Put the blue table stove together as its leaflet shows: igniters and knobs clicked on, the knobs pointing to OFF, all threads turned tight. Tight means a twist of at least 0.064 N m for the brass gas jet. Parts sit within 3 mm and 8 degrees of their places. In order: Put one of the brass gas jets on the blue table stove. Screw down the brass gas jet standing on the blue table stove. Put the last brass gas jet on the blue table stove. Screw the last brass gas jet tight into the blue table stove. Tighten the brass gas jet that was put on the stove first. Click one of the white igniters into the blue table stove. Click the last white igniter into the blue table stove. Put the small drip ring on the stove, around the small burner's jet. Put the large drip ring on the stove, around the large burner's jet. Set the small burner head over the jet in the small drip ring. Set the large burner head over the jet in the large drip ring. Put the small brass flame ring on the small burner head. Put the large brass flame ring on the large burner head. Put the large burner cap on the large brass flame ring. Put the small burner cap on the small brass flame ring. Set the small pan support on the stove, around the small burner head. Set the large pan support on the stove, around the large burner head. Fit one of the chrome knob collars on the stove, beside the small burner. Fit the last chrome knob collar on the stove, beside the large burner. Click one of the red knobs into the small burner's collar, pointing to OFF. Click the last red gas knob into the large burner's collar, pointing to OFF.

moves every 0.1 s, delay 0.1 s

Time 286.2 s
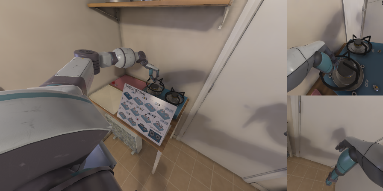C542 R661610291500600500570500571119t521486652i530630654m506630654e647555155 L524628447511596473403504476000t521446651i531436655m506439652e423553375 E545542

L500500498
hold
hold
L500499500
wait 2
L499499499
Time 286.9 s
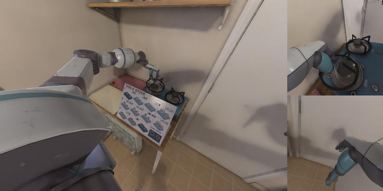C542 R661610291500600500570500571119t521486652i530630654m506630654e647555155 L524628447511596473403504476000t521446651i531436655m506439652e422553375 E545542

L499499498500498500500
L498499498500496500500
L497499497500495500500
L496499496500495500500
L496499496500495500500
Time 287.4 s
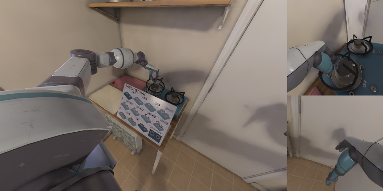C542 R661610291500600500570500571119t521486652i530630654m506630654e647555155 L523628445512596474405504470000t521446651i531436655m506439652e418553374 E545542

L497499496500495500500
L496499496501494500500
L497499495501494500500
L496499495500494500500
L496499495500493500500
